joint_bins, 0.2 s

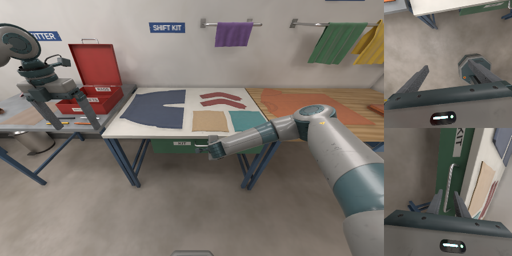R joints 87 25 -123 107 25 -66 22, 702 -110 146, 71 0 -70, 70 0 71, 36. L joints 129 65 -112 109 109 -98 42, 511 421 466, 0 0 -100, 0 -100 0, 128. Torso joints 655. Base. Head 0 40. Camera 140 2 771, 76 0 -65, 0 -100 0

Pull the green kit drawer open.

123 125 129 114 127 137 125 71 128 128 128 128 128 128 128 255 128 128 128 128 128 128
